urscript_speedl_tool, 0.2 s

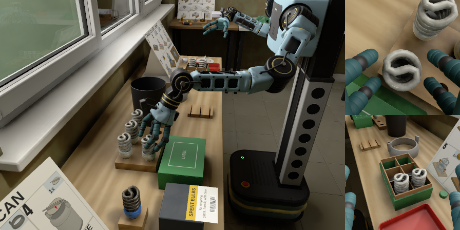R 247 373 1596, -53 30 -79, -83 0 56, 112, tips 19 -66 131, 19 66 131, -19 66 131, -19 -66 131. L -77 510 708, -46 87 -18, -36 0 93, 52, tips 19 34 131, 19 -34 131, -19 -34 131, -19 34 131. Base. Camera 1373, 0 51 86, 100 0 0

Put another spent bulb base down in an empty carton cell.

speedl(in_tool([0.000, 0.000, 0.000, 0.00, 0.00, 0.00]), a=5) # right
rq_move(0) # right
set_thumb([0.000, 0.000, 0.000]) # right
set_index([0.000, 0.000, 0.000]) # right
set_middle([0.000, 0.000, 0.000]) # right
set_ring([0.000, 0.000, 0.000]) # right
speedl(in_tool([0.000, 0.000, 0.000, 0.00, 0.00, 0.00]), a=5) # left
rq_move(159) # left
set_thumb([0.000, -0.026, 0.000]) # left
set_index([0.000, 0.027, 0.000]) # left
set_middle([0.000, 0.027, 0.000]) # left
set_ring([0.000, -0.027, 0.000]) # left
set_base([0.000, 0.000, 0.00])
